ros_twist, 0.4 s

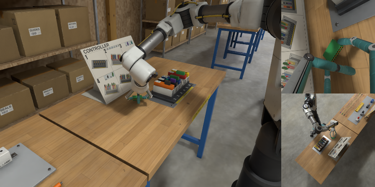R 510 -369 902, 24 -65 -72, -25 68 -69, 66, tips 0 53 154, 29 14 199, -29 15 199. Base. Camera 288 504 1398, 20 -86 -48, -97 -24 2

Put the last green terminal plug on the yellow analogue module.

twist: {linear: {x: -0.124, y: -0.089, z: 0.164}, angular: {x: 0.35, y: -0.12, z: -0.06}}
gripper: {position: 0.051}
thumb: {thumb_x: 0.000, thumb_y: 0.000, thumb_z: 0.000}
index: {index_x: 0.000, index_y: 0.000, index_z: 0.000}
middle: {middle_x: 0.000, middle_y: 0.000, middle_z: 0.000}
cmd_vel: {linear: {x: 0.000, y: 0.000}, angular: {z: 0.000}}
